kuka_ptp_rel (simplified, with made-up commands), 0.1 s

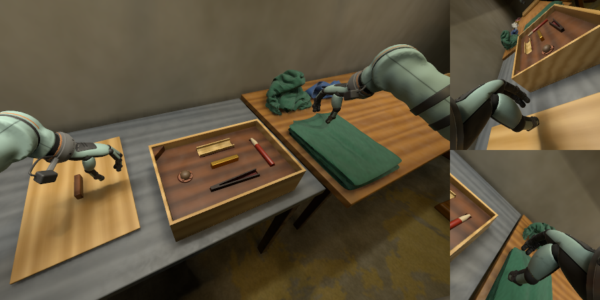R joints 40 87 -9 95 102 -84 42, 555 -462 215, 0 -1 -100, 100 0 0, 45, tips 13 10 105, 18 68 105, 3 69 106. L joints 63 56 -40 97 104 -78 14, 566 155 107, -5 -2 -100, -57 82 1, 30, tips 13 -18 105, 17 -61 106, 3 -61 105. Torso joints 168. Base. Head -17 33. Camera 196 -27 523, 65 -24 -72, -29 -96 7

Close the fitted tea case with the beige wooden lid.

R: GRIP(45.6)
L: PTP_REL {A1 -0.99, A2 0.09, A3 1.41, A4 -4.56, A5 4.62, A6 -1.98, A7 -9.33}
L: GRIP(30.9)
